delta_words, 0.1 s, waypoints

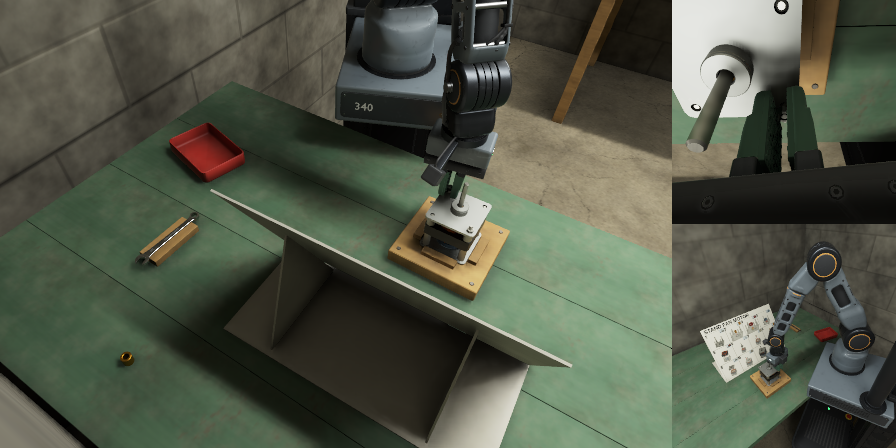R 198 550 585, 0 100 -1, -92 0 40, 9. Base. Camera 1465, 1 74 67, 100 -1 0

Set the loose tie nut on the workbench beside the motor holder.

R right 0 ccw 1 close 9 B500500500
